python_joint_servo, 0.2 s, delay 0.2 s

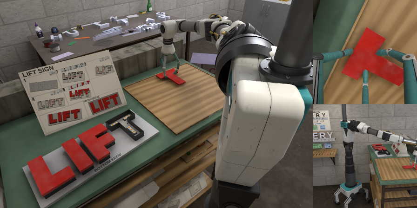R joints 37 79 -46 37 -89 77 -7, 365 -809 885, 0 0 -100, -78 63 0, 63, tips 0 -40 199, 31 20 199, -31 20 199. Torso joints 434. Base. Camera 98 352 1549, 23 -76 -60, -96 -27 -3
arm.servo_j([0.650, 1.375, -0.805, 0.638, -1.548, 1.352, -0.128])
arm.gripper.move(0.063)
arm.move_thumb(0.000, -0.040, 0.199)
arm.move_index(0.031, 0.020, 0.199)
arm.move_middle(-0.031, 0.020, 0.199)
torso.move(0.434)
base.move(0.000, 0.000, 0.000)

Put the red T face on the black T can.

arm.servo_j([0.659, 1.389, -0.803, 0.654, -1.551, 1.367, -0.122])
arm.gripper.move(0.048)
arm.move_thumb(0.000, -0.017, 0.194)
arm.move_index(0.011, 0.000, 0.193)
arm.move_middle(-0.011, 0.000, 0.192)
